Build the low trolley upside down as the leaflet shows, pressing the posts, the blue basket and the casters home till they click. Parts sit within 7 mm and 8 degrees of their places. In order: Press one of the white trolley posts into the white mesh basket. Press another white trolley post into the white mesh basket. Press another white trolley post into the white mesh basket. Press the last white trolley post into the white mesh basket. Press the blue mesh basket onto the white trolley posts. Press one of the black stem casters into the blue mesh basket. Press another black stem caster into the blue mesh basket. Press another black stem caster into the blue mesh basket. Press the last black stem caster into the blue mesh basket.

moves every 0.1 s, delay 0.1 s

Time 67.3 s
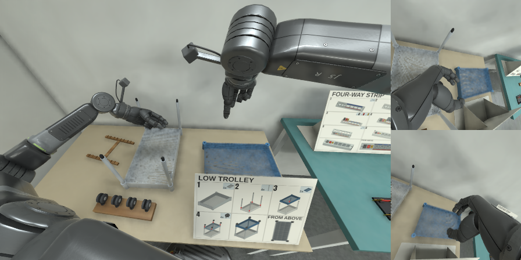C545 R521566337501600500534500594044t515517624i524577625m506576625r490540566l479539560e587522282 L461604359584541463489446417044t515483624i524424626m506424625r490460566l479461560e377583290 E519545

hold
hold
hold
R505509495504503498500 L512498504499498506500
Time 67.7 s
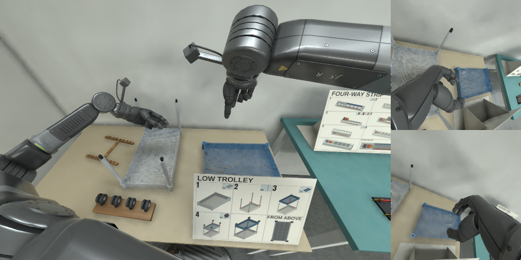C545 R521566337500600499534501594044t515517624i524577625m506576625r490540566l479539560e586522281 L461603359583541463490446417044t515483624i524424626m506424625r490460566l479461560e376583290 E519545

R512520492509506496500 L527496510498495513500
R518532490514509494500 L544494516496492521500e539514547
R521538489516511493500 L551494521496490525500e555514558
R524544489517512493500 L557494524496490528500
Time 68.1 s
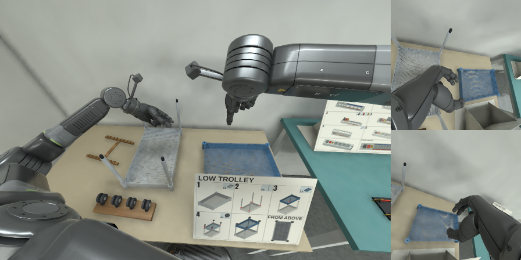C545 R526575335507599512541486590044t515517624i524577625m506576625r490540566l479539560e588524281 L472603364577555467506442419044t515483624i524424626m506424625r490460566l479461560e390587306 E519545

R526546490517512494500 L557494524497490529500
R530545493516510497500 L553495520502492529500
R534544496513508500500e509516501 L547498516508494529500
R539542501510506504500e518513494 L537502510514499527500
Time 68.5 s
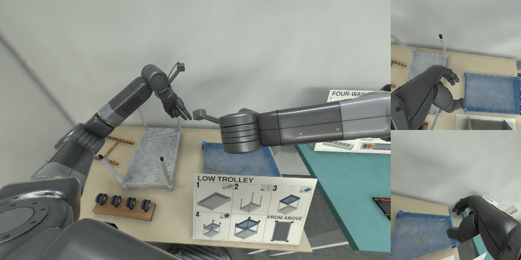C545 R535590333516594530551467579044t515517624i524577625m506576625r490540566l479539560e588529283 L490602372558577473533447422044t515483624i524424626m506424625r490460566l479461560e412584322 E519545

R543538506508504507500e528517487 L528505505519503525500
R546535510505501510500 L518508500522507522500
R547533513502499512500e548529469 L513509497523509519500
R549530516500497514500e549528461 L508509495524511517500
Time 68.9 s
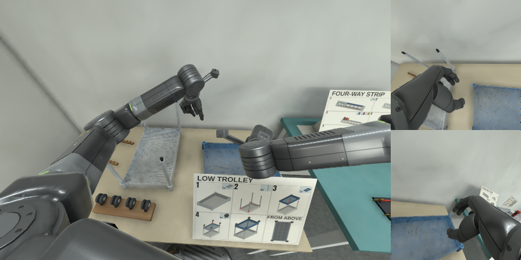C545 R553607336508591540559463572044t515517624i524577625m506576625r490540566l479539560e603539275 L500606376525597496544485411044t515483624i524424626m506424625r490460566l479461560e428579330 E519545

R550529519499496515500e543524459 L505510494524512515500
R550528520499496516500 L502512494524513515500
R549527521498496516500 L501513494524513515500
R546529521495497512500 L502515495523514515500
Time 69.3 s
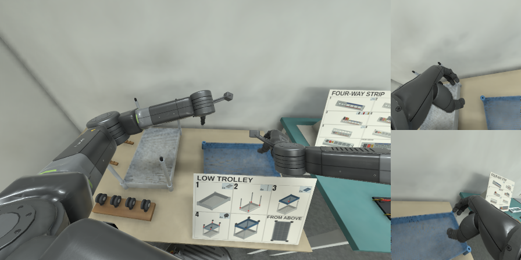C545 R571619343488592538562477575044t515517624i524577625m506576625r490540566l479539560e617547260 L501610375506597525528523407044t515483624i524424626m506424625r490460566l479461560e427581329 E519545

R542534521491499507500 L503520497521516515500
R532537519487501500500 L504530503513520514500
R524537517484503495500e483509525 L505540508504524514500
R514536514482505490500e477515531 L506547514494525513500
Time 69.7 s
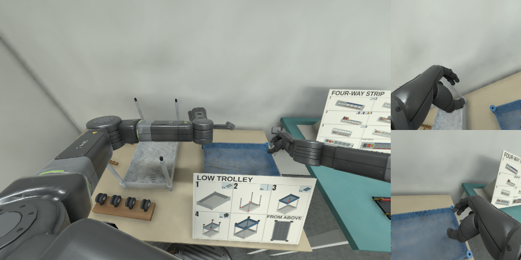C545 R586633351481595525562492578044t515517624i524577625m506576625r490540566l479539560e615551263 L503619376497588547499547412044t515483624i524424626m506424625r490460566l479461560e423583327 E519545

R507534510482506486500 L507549516488525512500
R501533507482506484500 L509551517483524511500
R499529506483507483500e460518537 L509548518481523509500
R498526505484506483500e461525531 L510546518480522508500
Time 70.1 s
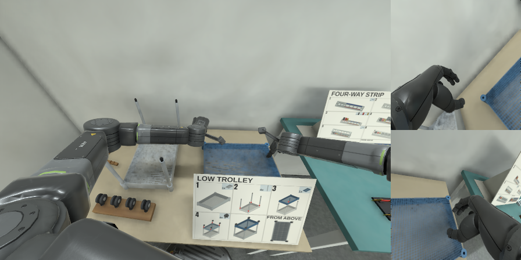C545 R590648354499600502567499574044t515517624i524577625m506576625r490540566l479539560e603558277 L506640382495594533463529412044t515483624i524424626m506424625r490460566l479461560e424583327 E519545

R497524503485506484500e461527526 L510544517481521508500
R498519502488504488500e467525520 L509534514485517506500
R498513501492503492500e475521514 L507522510489512504500
R499507500495502495500e485516506 L504511505493506502500
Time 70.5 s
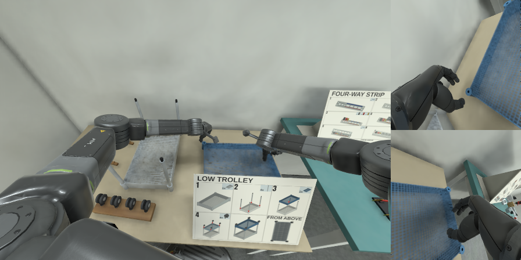C545 R590657354517597482572500569044t515517624i524577625m506576625r490540566l479539560e591567284 L509656387490599513439504421044t515483624i524424626m506424625r490460566l479461560e433582329 E519545

R499503499498501497500e492512503 L502504502497503501500
hold
R500500499500500499500
hold
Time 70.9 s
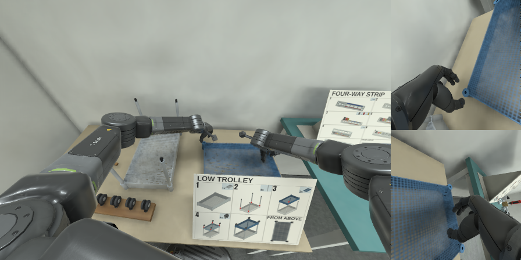C545 R590658354520596479573500568044t515517624i524577625m506576625r490540566l479539560e589569285 L510658388489599509436500424044t515483624i524424626m506424625r490460566l479461560e435581330 E519545

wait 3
R500498499
hold
R499498499
hold
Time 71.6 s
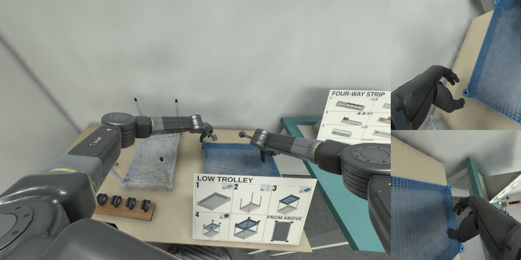C545 R590658354520596479573499568044t515517624i524577625m506576625r490540566l479539560e589570285 L510658388489599509436500423044t515483624i524424626m506424625r490460566l479461560e435581330 E519545

L500499499
hold
hold
L500513498t500495500i500505499m500505500
L499526497
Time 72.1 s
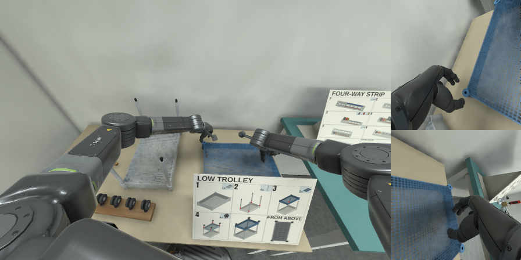C545 R589658354520596479573499568044t515517624i524577625m506576625r490540566l479539560e589569285 L510659388489599509436500423042t515482624i524425626m506425625r490460566l479461560e435582330 E519545

L499532497i500504500
L499525498500500499500i500501500m500501500
L500516498t500493499i500504500m500503499r500500498l500500498
L500507499t499500500i500501500m500501500r499500500l500501500
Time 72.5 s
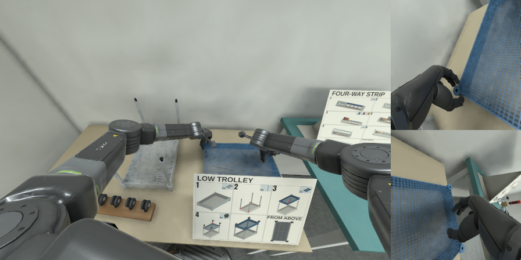C545 R589658354520596479573499568044t515517624i524577625m506576625r490540566l479539560e589570285 L510670387490599509436500423033t516477624i524429625m506429625r490460566l479461559e438588327 E519545

Lt500494499i500504499m500504499r500500499l500500499
L500499499t500502501i500498501m500499501r500500501l500500501
hold
Li500498501
hold
L500499499t500501500
Lt500496500i500505500m500503500
Lt500494500i500507500m500506500
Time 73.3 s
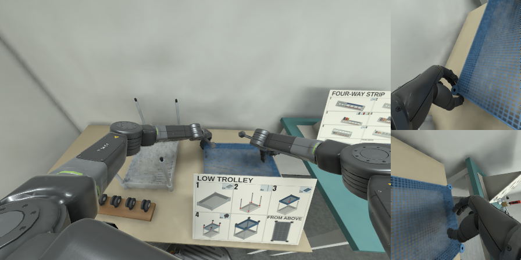C545 R589658354520596479573499568044t515517624i524577625m506576625r490540566l479539560e589569285 L510671388490599509436500423032t515477625i524430626m506430626r490460566l479461560e438589327 E519545

Li500507500
Lt500495500i500507500m500506500
Lt499500500i500507500m500506500
Li500502499
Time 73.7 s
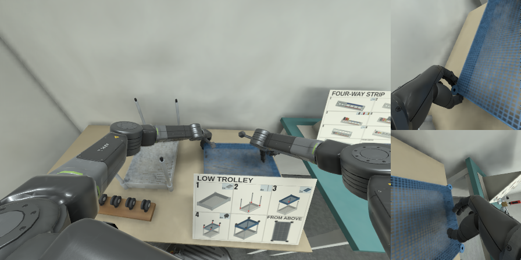C545 R589658354520596479573499568044t515517624i524577625m506576625r490540566l479539560e589570285 L510671388490599509436500423021t515472625i524437626m506436626r490460566l479461560e438589327 E519545

Lt500494498i499505498m500502498
Lt501485496i499507497m500504497r500500498l500500498
Lt502478493i499510497m500507496r500500497
Lt502477493i498511497m499508497l501500497
L499498500t501479493r500500497
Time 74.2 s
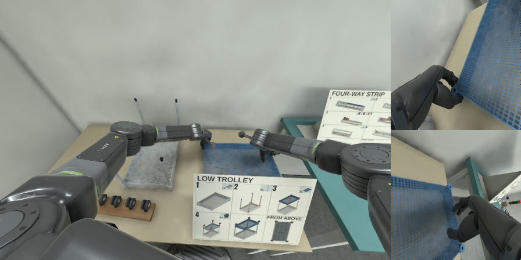C545 R589658354520596479573499568044t515517624i524577625m506576625r490540566l479539560e589569285 L510671388490599509436500423018t516471624i524439626m507438625r490460564l479461558e438589327 E519545

L491498506500499500500i498512496r500500497l501499497
L480498514500497500500m500509496e496495502
L471498520500495500500t501482494i499511496m500508496r500500497l500500498e494494502
L469498522500495500500t501480493i498511496m500509496r500500497l500500498e494495501
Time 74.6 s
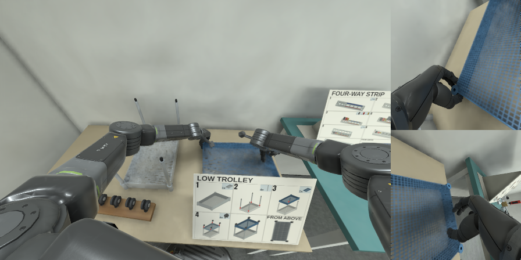C545 R589658354520596479573499568044t515517624i524577625m506576625r490540566l479539560e588570285 L505671391490599508438500422017t516471624i524439626m506438625r490460561l479460555e436587328 E519545

L469499522500495500500t501482495i498509497m500507497l500500498e495497501
R500499499 L470498522501495501500t501484496m500506498r500499498l500499498
L473498519501496501500t502482495m500507497l500499498
L478498515500496500500t502480494i499510497m499509497r499499499
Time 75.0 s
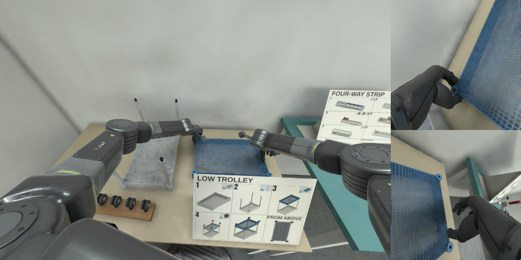C545 R589658354520596479573499568044t515517624i524577625m506576625r490540566l479539560e589570285 L494671399489599508443500418018t514471624i524439626m507438625r491460558l479460552e435586328 E519545

L486499509t503479493m499509496r499499499l500499499
L493498504
L497498501r500499499
hold
